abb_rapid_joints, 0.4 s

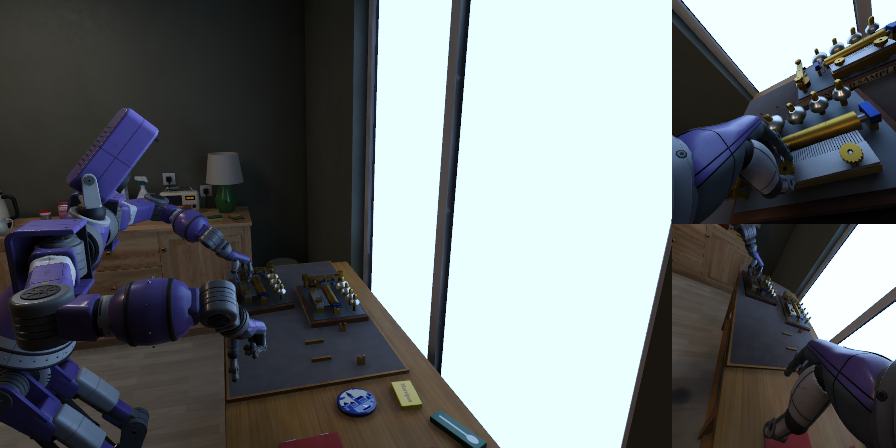R joints 116 82 -88 83 122 -71 -63, 471 -430 206, 0 0 -100, 54 84 0, 47, tips 15 4 124, 15 89 126, 7 43 74, -10 40 66. L joints 103 74 -98 117 37 -63 84, 495 339 85, 2 0 -100, -92 -39 -2, 17, tips 15 -31 124, 24 -63 125, 6 -63 125, -10 -41 57. Torso joints 419. Base. Camera 453 -1262 748, 25 93 -27, 97 -26 0
T_ROB_R: MoveAbsJ [115.6,82.3,-88.3,82.6,121.9,-70.8,-62.6], vmax, fine, tool0;
T_ROB_R: g_MoveTo 47.3;
T_ROB_R: Set_thumb [15.0,4.0,124.3];
T_ROB_R: Set_index [15.1,89.3,125.6];
T_ROB_R: Set_middle [6.5,43.3,74.1];
T_ROB_R: Set_ring [-9.9,40.2,65.7];
T_ROB_L: MoveAbsJ [103.1,74.2,-98.0,116.8,36.6,-62.5,84.0], vmax, fine, tool0;
T_ROB_L: g_MoveTo 17.4;
T_ROB_L: Set_thumb [15.0,-30.7,124.2];
T_ROB_L: Set_index [24.1,-62.7,125.5];
T_ROB_L: Set_middle [5.7,-63.5,124.7];
T_ROB_L: Set_ring [-9.8,-41.5,56.7];
Set_torso [418.6];
Set_base [0.0,0.0,0.0];

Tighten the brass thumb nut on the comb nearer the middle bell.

T_ROB_R: MoveAbsJ [115.4,82.3,-88.4,82.5,121.9,-70.7,-62.7], vmax, fine, tool0;
T_ROB_R: g_MoveTo 47.2;
T_ROB_R: Set_thumb [14.9,4.6,124.2];
T_ROB_R: Set_index [15.2,89.5,125.6];
T_ROB_R: Set_middle [6.6,43.3,74.2];
T_ROB_R: Set_ring [-9.9,40.2,65.8];
T_ROB_L: MoveAbsJ [107.8,79.7,-103.1,108.7,63.0,-33.7,28.2], vmax, fine, tool0;
T_ROB_L: g_MoveTo 2.4;
T_ROB_L: Set_thumb [15.6,-45.0,120.2];
T_ROB_L: Set_index [22.9,-55.8,123.4];
T_ROB_L: Set_middle [5.8,-58.1,122.6];
T_ROB_L: Set_ring [-9.8,-42.5,55.7];
